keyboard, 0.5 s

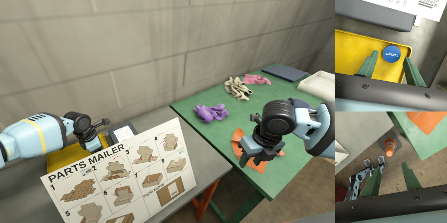R 281 469 287, 0 100 0, 99 0 17, 43. L -297 587 414, 15 99 8, 55 -1 -84, 53. Base. Head -10 40. Camera 635, 0 64 77, 100 0 0

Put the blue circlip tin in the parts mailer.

L> d2 f28 s1 x17
